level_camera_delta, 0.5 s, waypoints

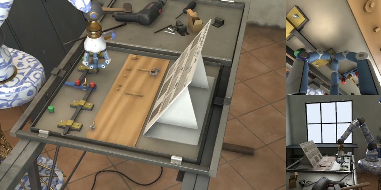R -177 1093 1623, 1 100 0, 16 0 -99, 11, tips 0 -17 134, 12 7 132, -6 8 129. Base. Camera 2024, 1 61 80, 100 -1 0

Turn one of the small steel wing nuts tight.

R503492501500453500515t500496499i506503500m488502503 B500500500
